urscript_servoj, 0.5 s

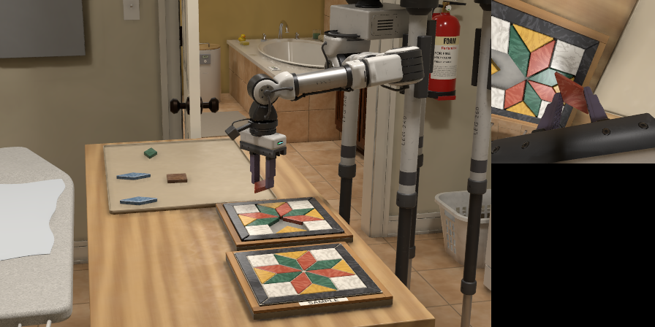R joints -86 101 95 100 79 83 -32, 658 295 82, -1 -1 -100, 31 -95 1, 37. Torso joints 654. Base. Camera 1436 1832 655, -41 -86 -29, -90 43 0
servoj([-1.4927, 1.7698, 1.6568, 1.7531, 1.3749, 1.4539, -0.5583])
rq_move(169)
set_torso([0.654])
set_base([0.000, 0.000, 0.0000])

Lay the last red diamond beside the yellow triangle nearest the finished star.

servoj([-1.4101, 1.7151, 1.7201, 1.3409, 1.3945, 1.4652, -0.4218])
rq_move(183)
